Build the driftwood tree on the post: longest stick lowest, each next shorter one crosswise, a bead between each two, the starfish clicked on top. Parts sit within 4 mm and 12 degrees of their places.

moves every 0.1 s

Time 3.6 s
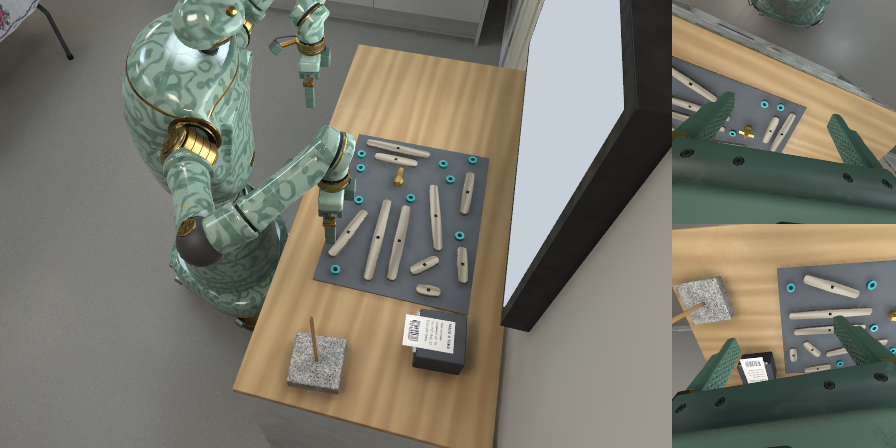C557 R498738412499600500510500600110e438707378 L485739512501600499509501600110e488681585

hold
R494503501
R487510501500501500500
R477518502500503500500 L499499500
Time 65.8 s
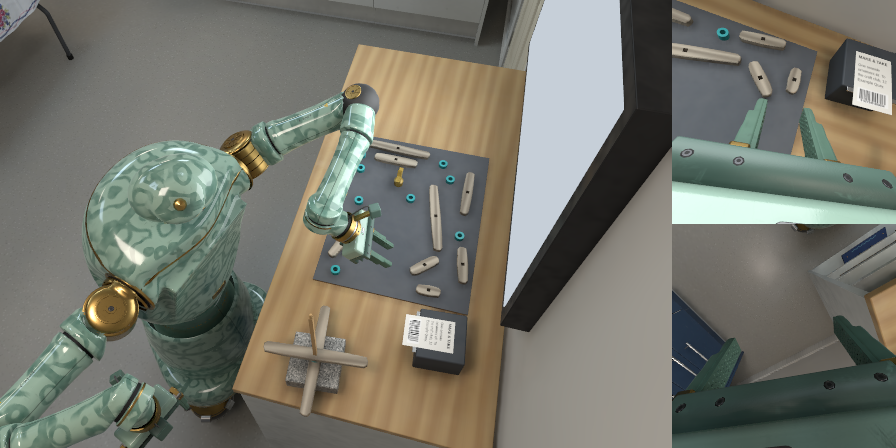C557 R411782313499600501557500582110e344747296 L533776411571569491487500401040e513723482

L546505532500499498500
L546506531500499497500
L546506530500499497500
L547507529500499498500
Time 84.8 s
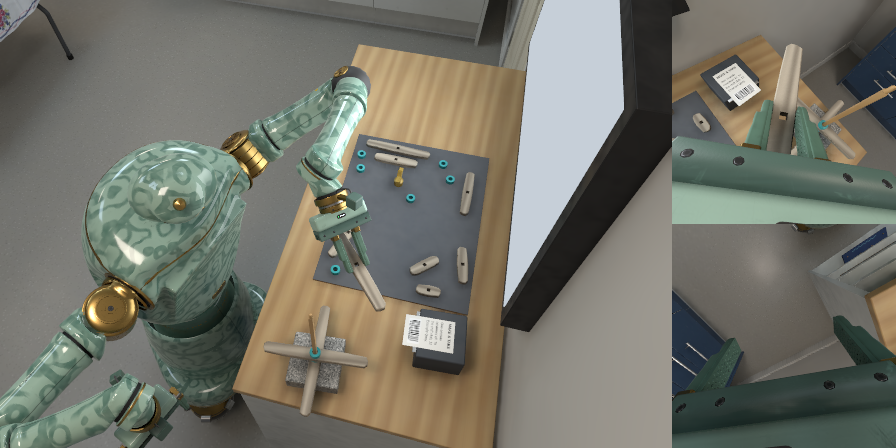C557 R411782313499600501557500582110e344746296 L510739382535564432411501455027e508715489

L485487482500519501500
L485487482500519501500
L485487482499519500500
L485487482499519500500
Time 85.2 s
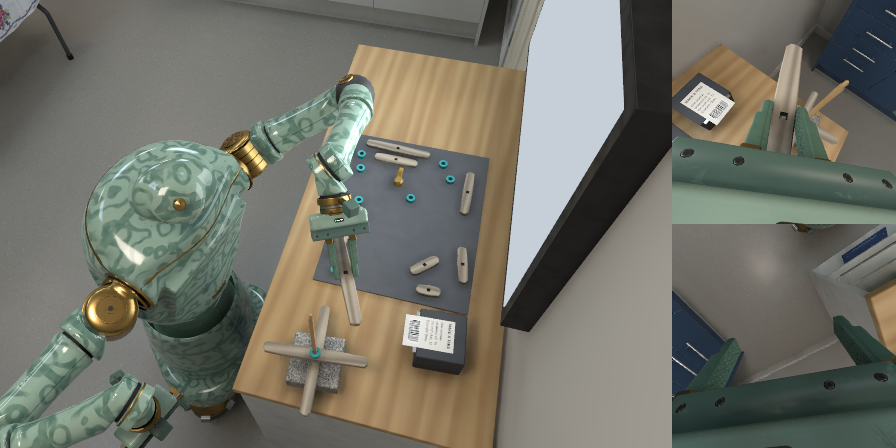C557 R411782313499600501557500582110e344746296 L503733373511564424401500485027e511717484

L484487482500519500500e504501481
L481488478500519500500e502498477
L477488473499518500500
L474493468499513500500
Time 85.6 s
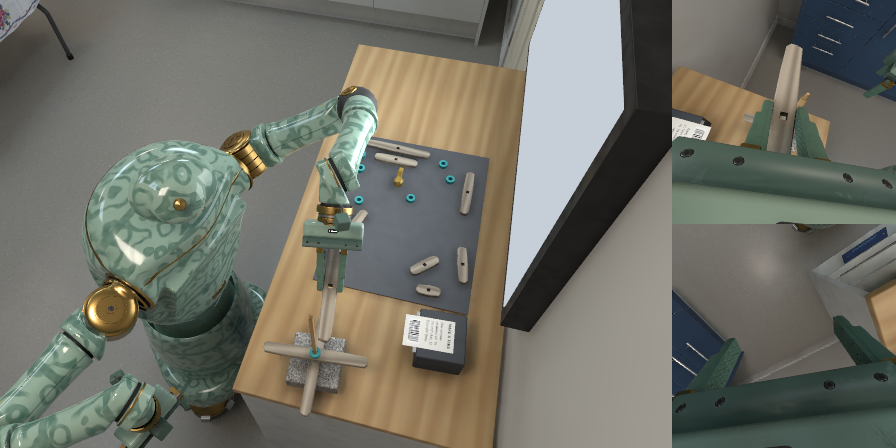C557 R411782313499600501557500582110e344747296 L495728363491565424401500512027e512717473

L474498467499508500500
L479507476
L487512486
L494509495
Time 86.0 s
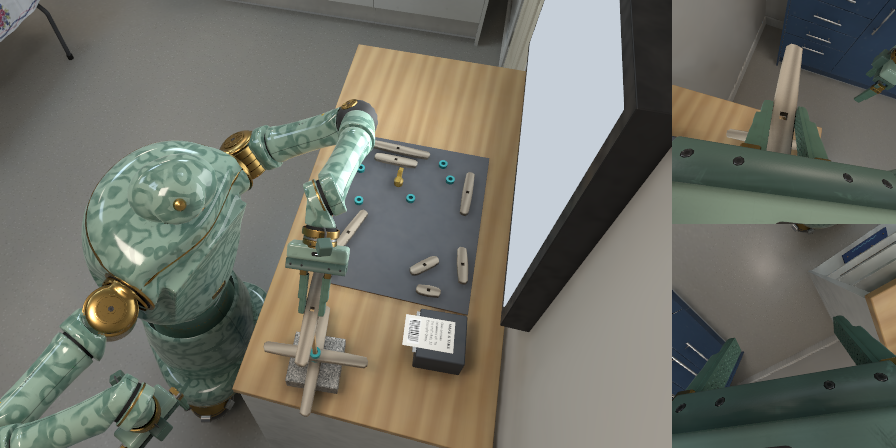C557 R411782313499600501557500582110e344747296 L487731353487564424401500517027e511717462

L499503499500500500500
hold
hold
L498501500
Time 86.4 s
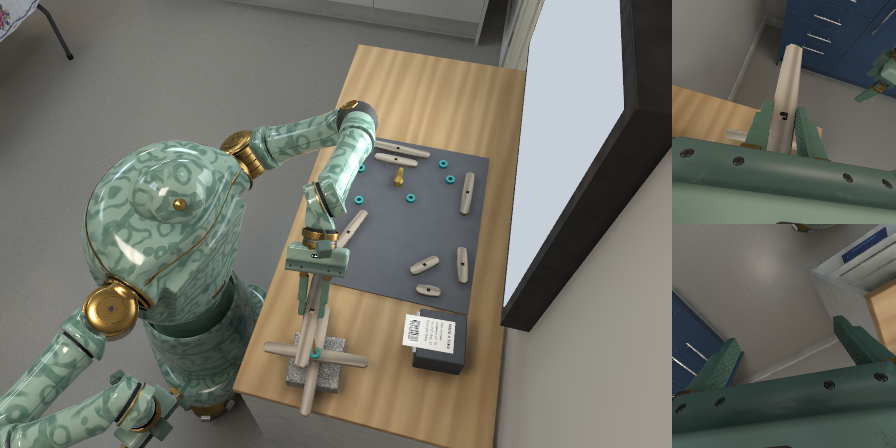C557 R411782313499600501557500582110e344747296 L487731353487564425401500517027e511717462

L496504499
L497508499
L498511500
L500508501
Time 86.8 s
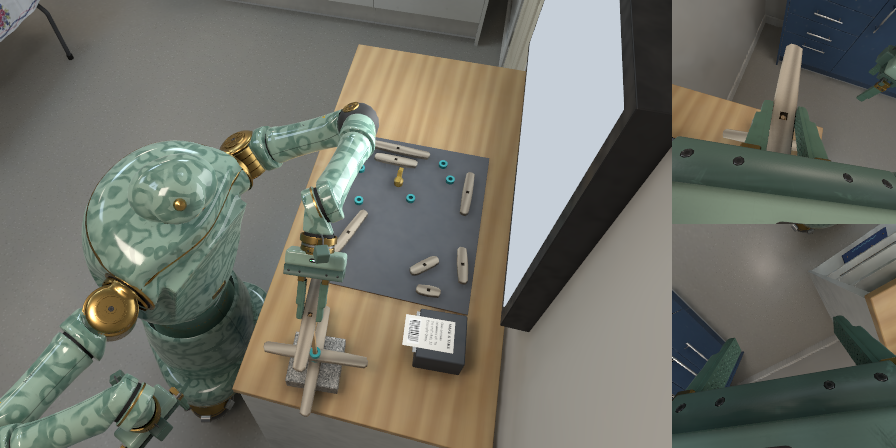C557 R411782313499600501557500582110e344747296 L486735353487564425401500517027e512718462

L500503501
hold
L499500501
L499501501
L500502500
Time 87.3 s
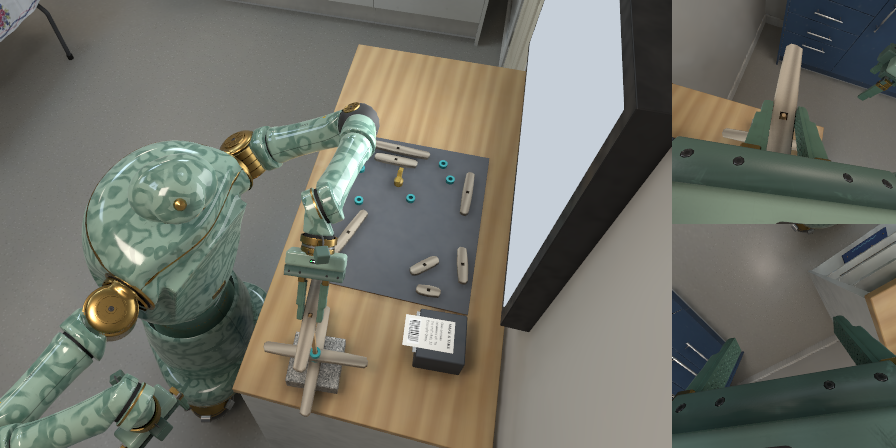C557 R411782313499600501557500582110e344747296 L486736353487564424401500517027e512719462

hold
hold
hold
L499516501
L499535501
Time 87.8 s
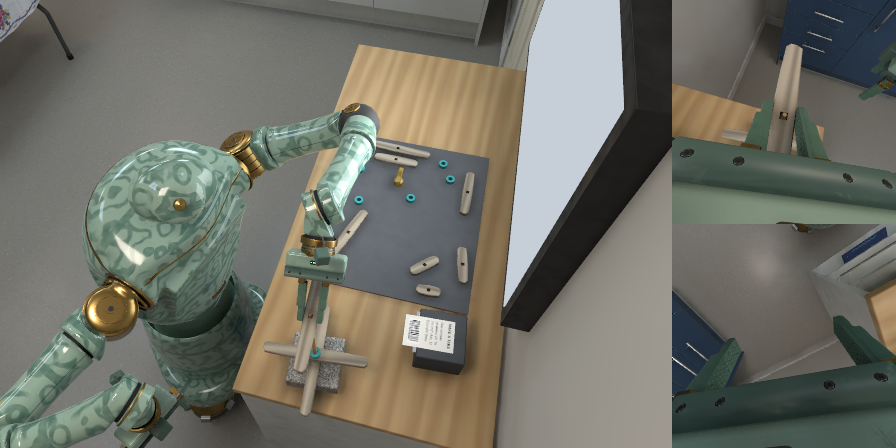C557 R411782313499600501557500582110e344747296 L486739353488564425401500516027e513720462

L499548500
L499553501
L499555501
L499555501e507523499
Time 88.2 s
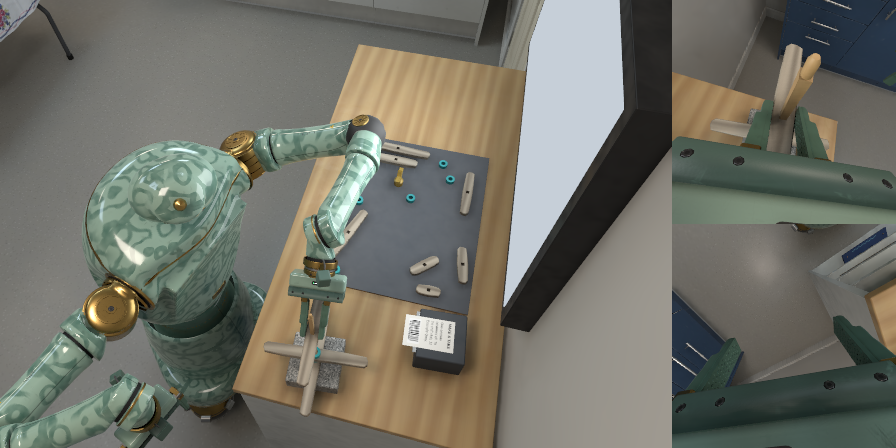C557 R411782313499600501557500582110e344747296 L486758353488564424401500516027e517730463

L499551501e506522499
L499545501e505522497
L499534501e503518496
L498523500501501500500
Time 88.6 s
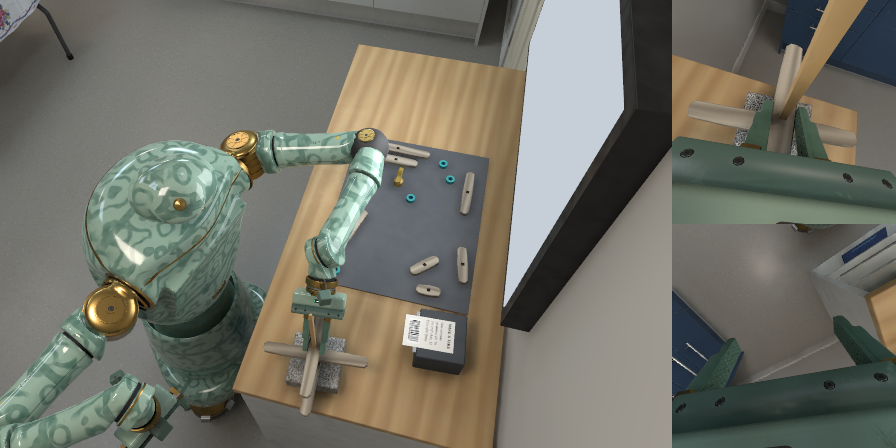C557 R412782313499600501557500582110e344747296 L487780352488564424401500516027e519739462

L498511501
hold
hold
L500499500500500500500
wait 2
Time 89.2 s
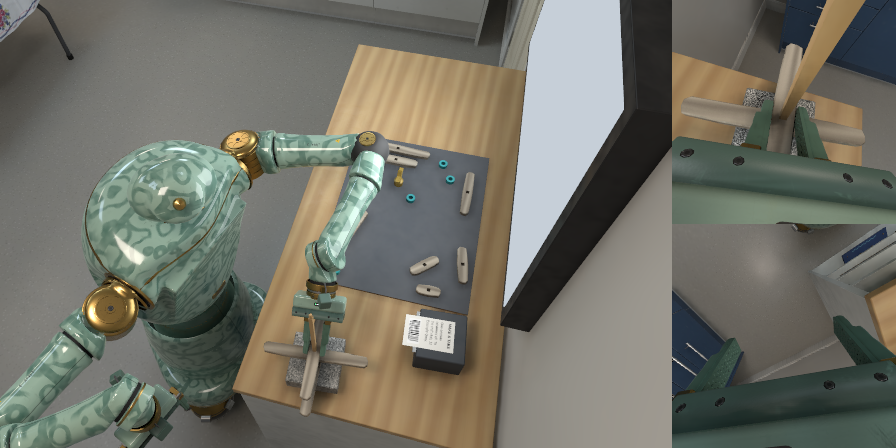C557 R411782313499600501557500582110e344746296 L487783352488564424401501517027e519741461

hold
L499499500500500500514
hold
hold
L500500501
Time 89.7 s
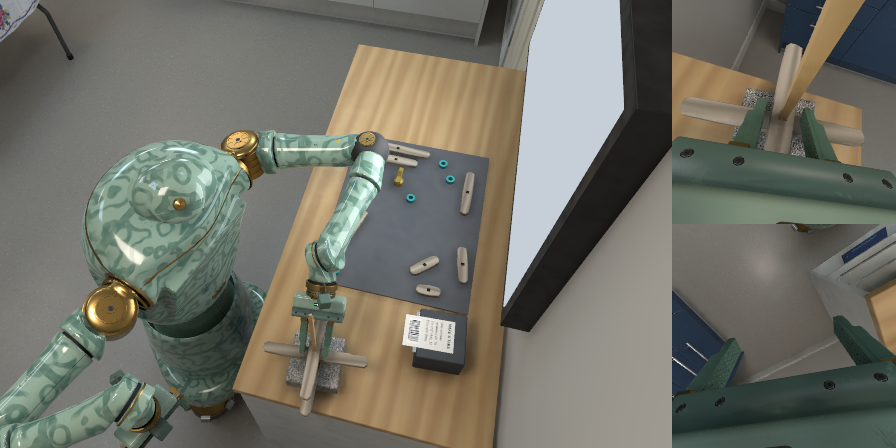C557 R411782313499600501557500582110e344746296 L486783352488564424401501517041e519741461

hold
hold
hold
L501491512501500501500
L504483526
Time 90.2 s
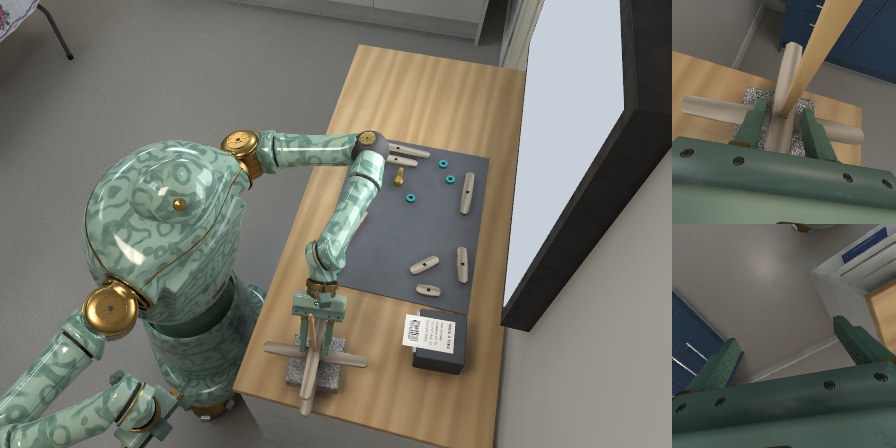C557 R411782312499600501557500582110e344746296 L487782354487564425401500517041e519740463

L511478538500499500500
L518478544500498500500
L525480546501495500500e492493554
L530485547501491500500e488496555
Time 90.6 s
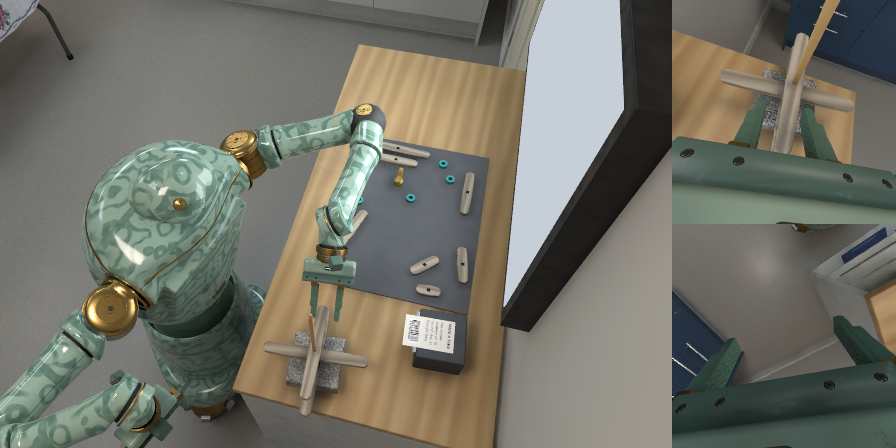C557 R411782313499600501557500582110e344746296 L494773372490564424401500513041e518737483

L534488547501488500500e484498553
L536490547502487500500e482501550
L536492547502486500500
L537494547502486500500
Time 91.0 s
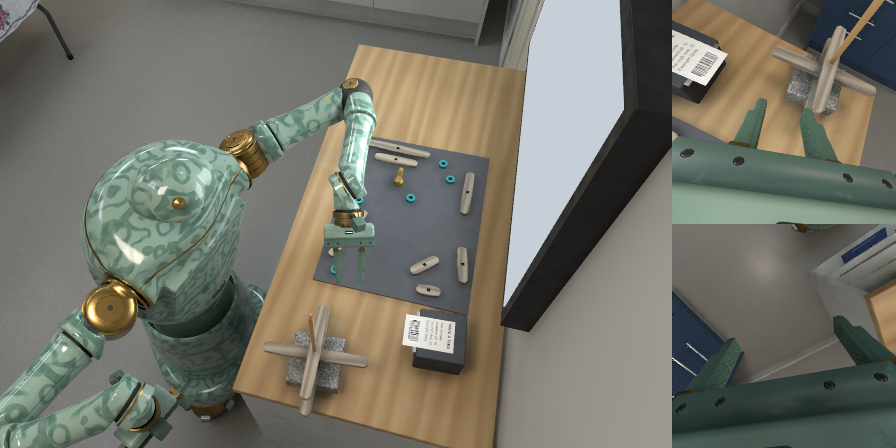C557 R411782313499600501557500582110e344746296 L507769389502565424400500497041e510738505

L537494548502485500500
L537496548502485500500
L537498548502485500500
L537500549502485501500
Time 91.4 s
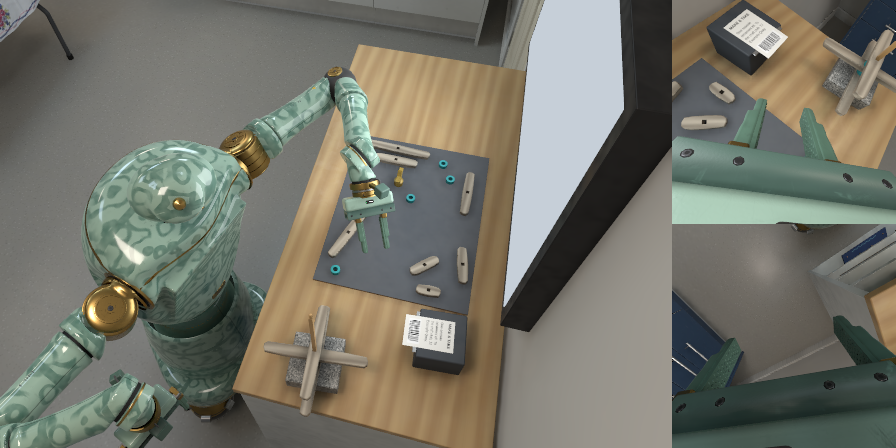C557 R411782313499600501557500582110e344746296 L525767411520567428404500474041e500743521

L537501549502485501500
L537503549502486500500
L537505549502486500500
L538506549502485500500
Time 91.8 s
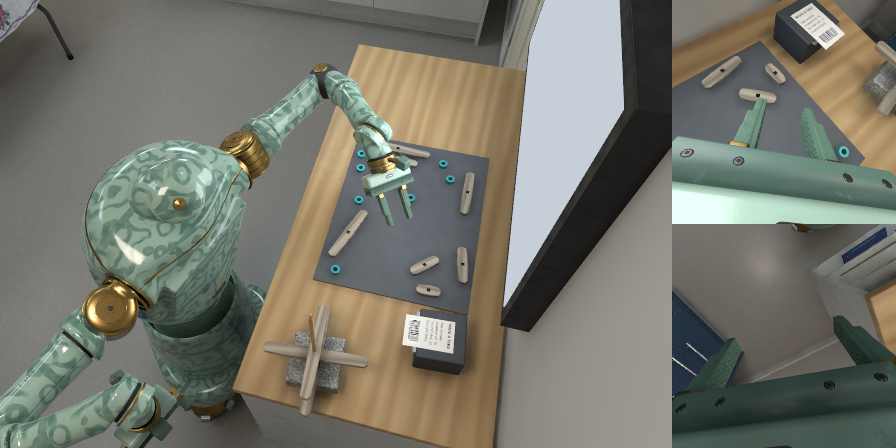C557 R411782313499600501557500582110e344746296 L538768429531568434410500457041e491749531

L537507549502485500500
L537509548502485500500
L536511548501485501500
L536512548501485501500
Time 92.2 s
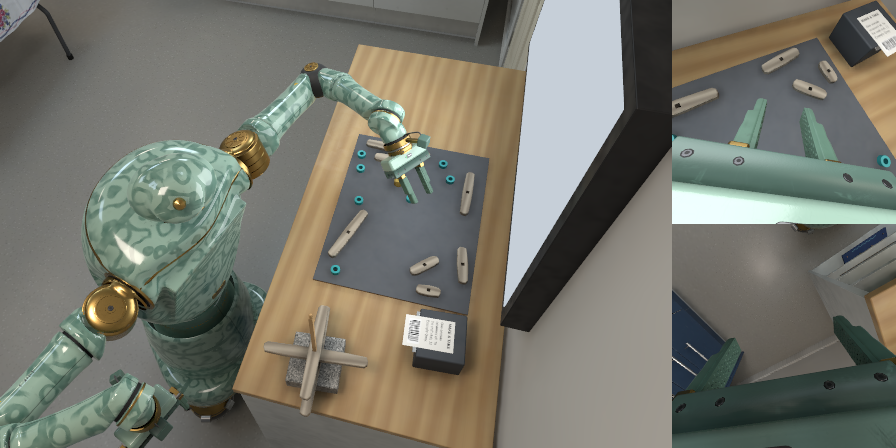C557 R411782313499600501557500582110e344746296 L556772452545570444423500437041e485752535

L536514548502485501500
L535515548502485500500
L535517547502485500500
L534519546501486501500
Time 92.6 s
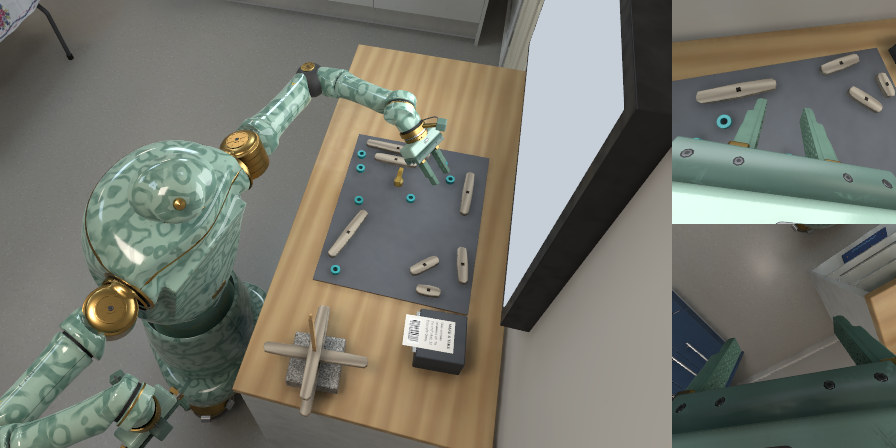C557 R411782313499600501557500582110e344746296 L569777470554571455436500423041e482753537

L531524541501488501500
L526528535501491500500
L517528524
L508524513500498500500
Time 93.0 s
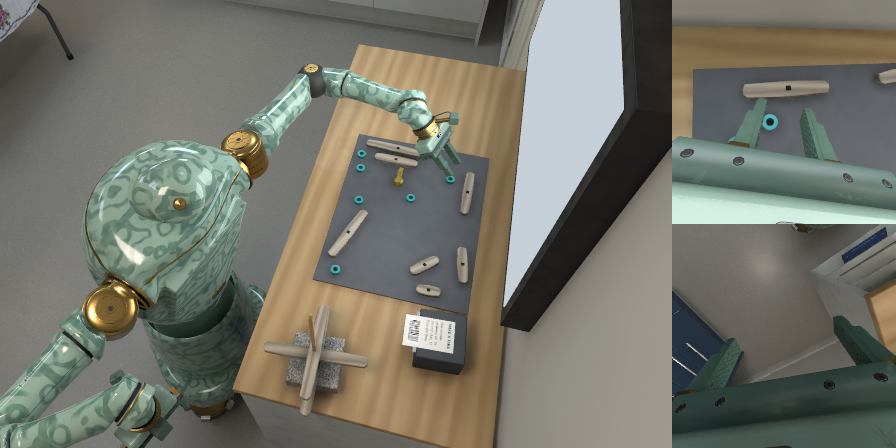C557 R412782313499600501557500582110e344746296 L582789486559572464448500415041e483753536

L503515505
hold
hold
hold
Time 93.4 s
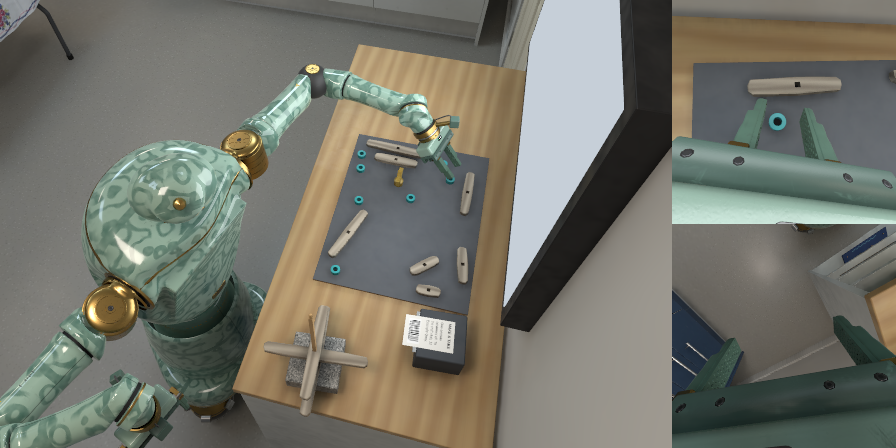C557 R411782313499600501557500582110e344746296 L583793488559572464449499414041e483754536

L500512500500499500496
L501524501
L501526501500500499500
L500520501
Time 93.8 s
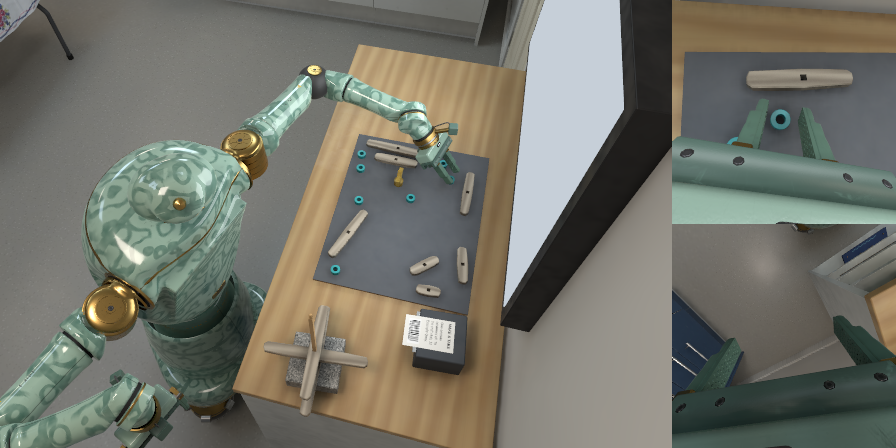C557 R412782313499600501557500582110e344746296 L583801488560572465449500414037e484754536

L499510500
L499503500
hold
hold
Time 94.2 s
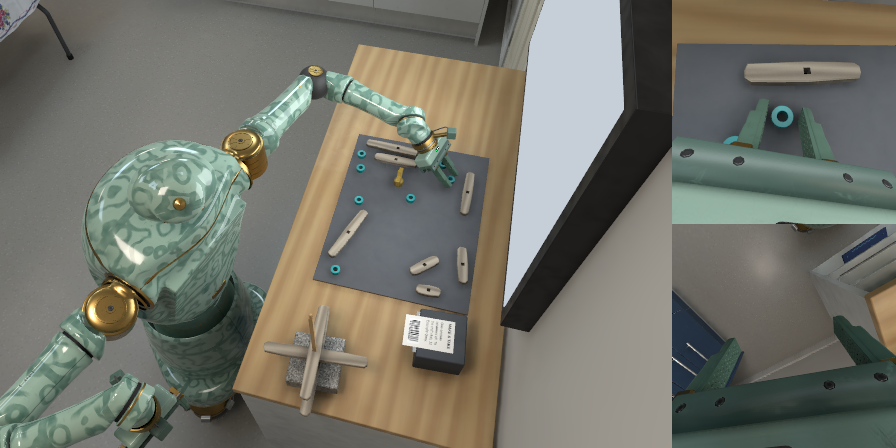C557 R411782313499600501557500582110e344746296 L583804488560572464449500414037e484754536

L500499500500500500463
hold
hold
hold
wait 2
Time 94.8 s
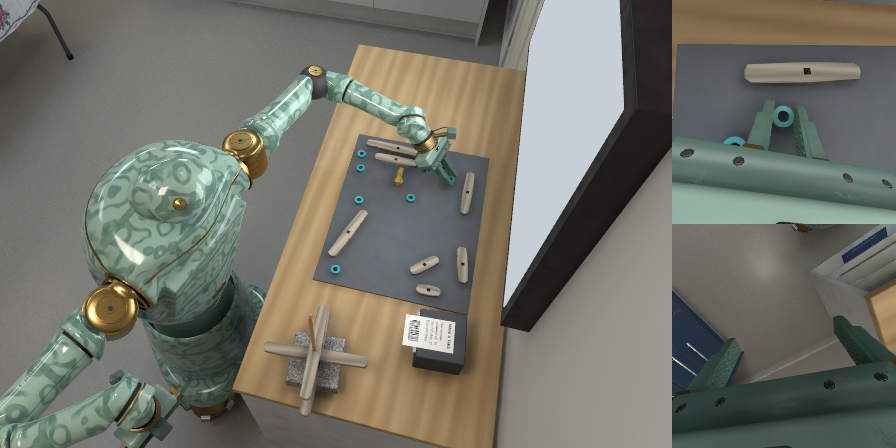C557 R411782313499600501557500582110e344746296 L583803488560572464449500414024e484754535

L498486498
L495472493
L488464484500502500500
L482463475500505500500
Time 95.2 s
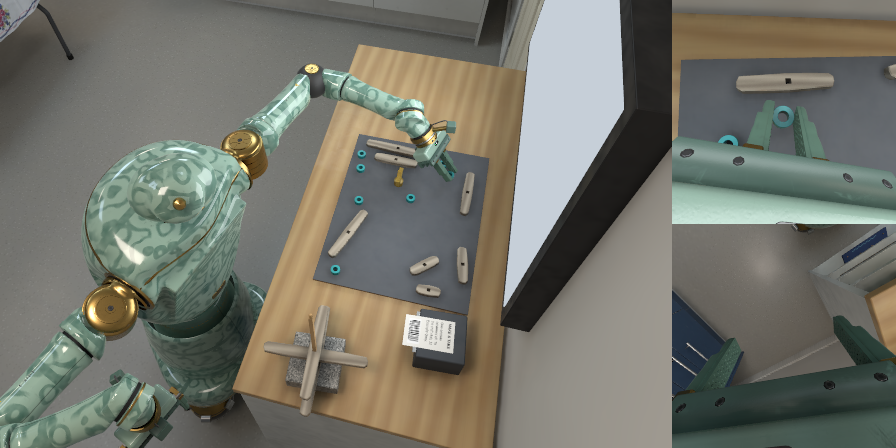C557 R411782313499600501557500582110e344746296 L580792483560572463447500415024e483754536

L477465466500510500500
L473470460500514501500
L471474457500517501500
L469476456500519501500
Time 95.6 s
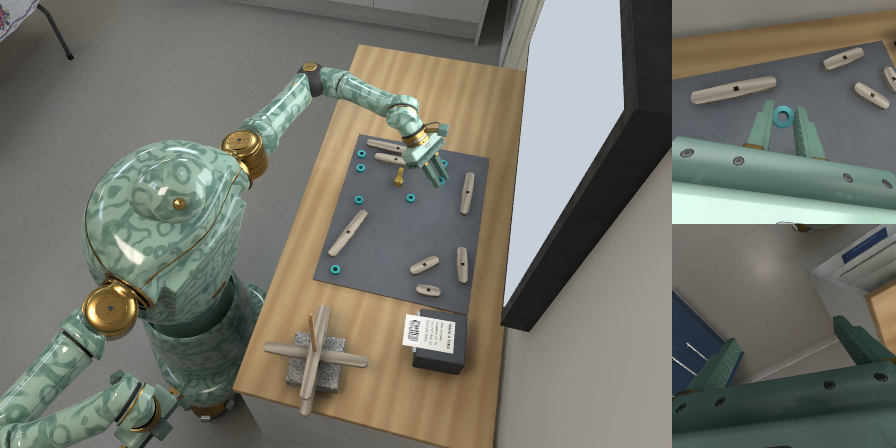C557 R411782313499600501557500582110e344746296 L568780467551572453431501427024e483752536

L469477456499519500500
L469477456499519500500
L469477455499519501500
L469477456500519501500
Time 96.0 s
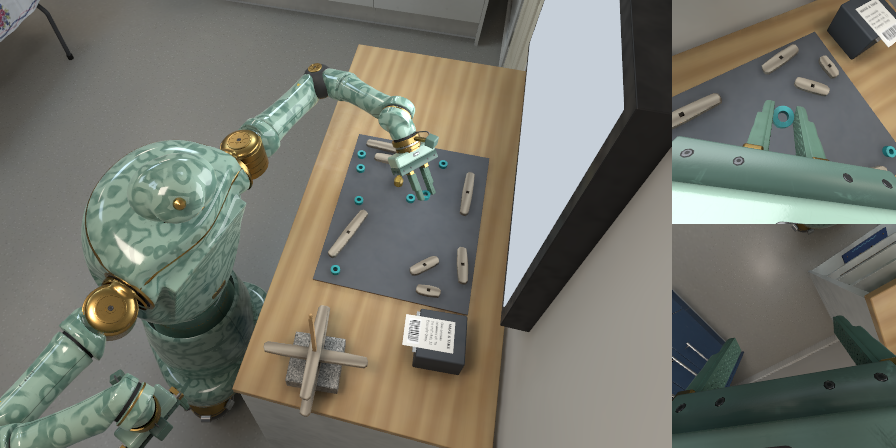C557 R411782313499600501557500582110e344746296 L557771450538572442416500446024e488751533

L469477456500519500500
L468477457499519500500e519489485
L469477457499519500500e520486483
L469477458499518500500
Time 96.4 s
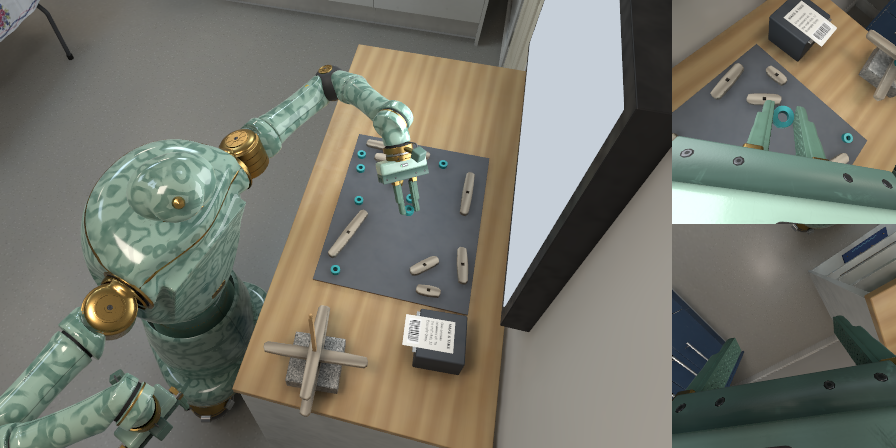C557 R411782313499600501557500582110e344746296 L542760429518572433403501474024e496747526

L470478458500518501500
L470477458500518501500
L469477458499518500500
L469477458499518500500
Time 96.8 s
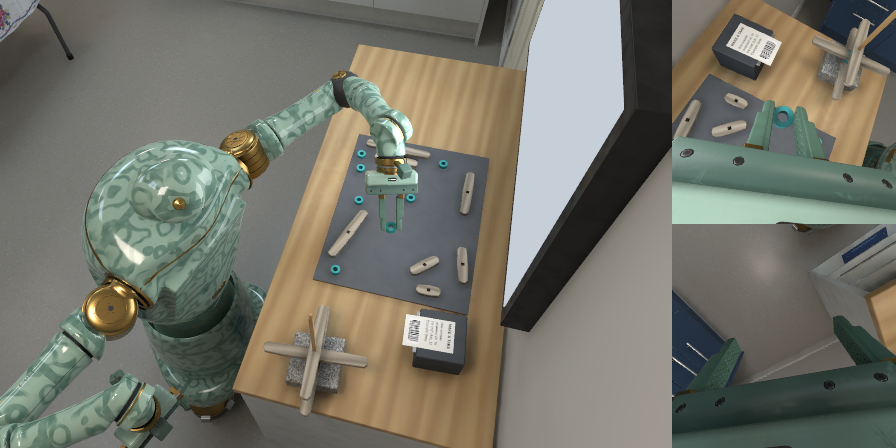C557 R411782313499600501557500582110e344746296 L528751411500572431400500501024e505741514

L470477459499518500500e519482463
L470478458499518500500e517481460
L469478459499518500500e515482458
L469477459499518500500
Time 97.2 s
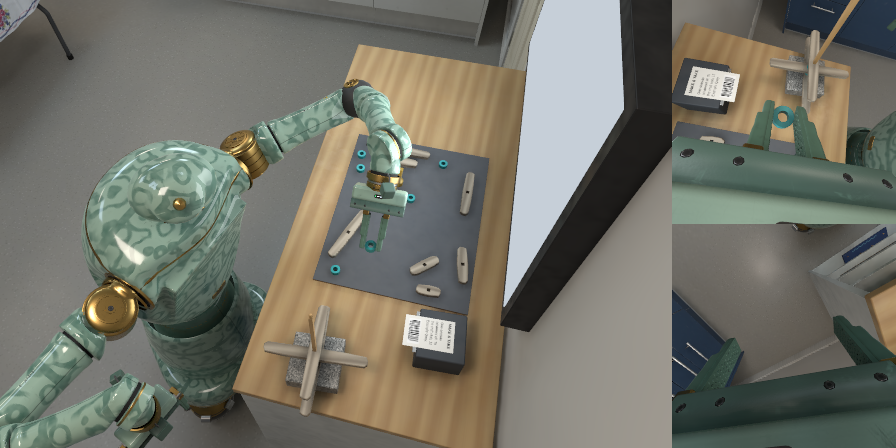C557 R411782313499600501557500582110e344746296 L515741394481572433404500528024e513733497

L470477459500517500500
L470477459500517500500
L470478459499518500500
L470479460499517500500
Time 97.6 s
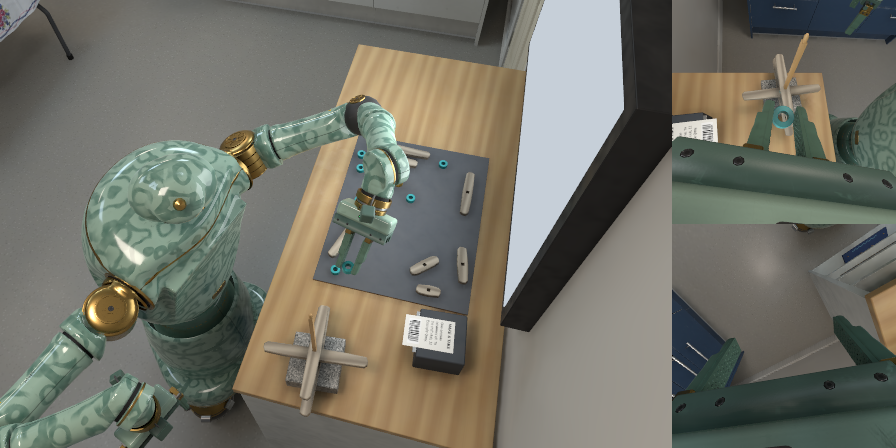C557 R411782313499600501557500582110e344747296 L502732376464572441415500552024e516726476

L470482459499514500500
L469485458499511500500
L471492461499507500500
L475499465
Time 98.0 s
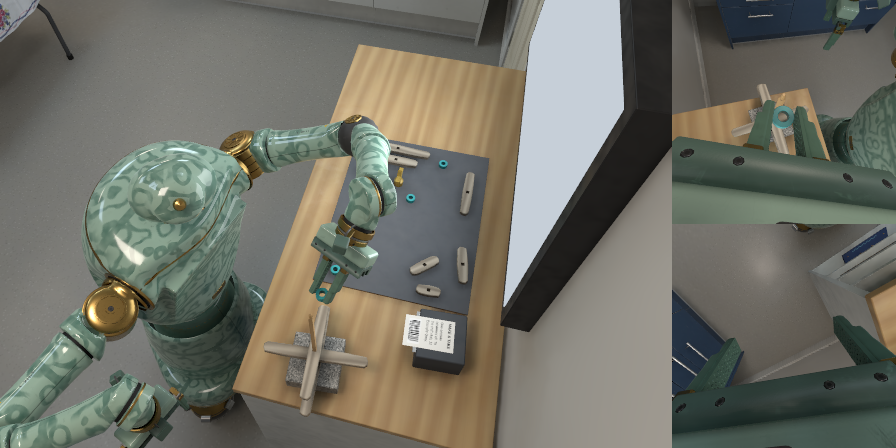C557 R411782313499600501557500582110e344747296 L490727359456572447423500564024e512721455

L483508475
L489512486500500500500
L495509495
hold
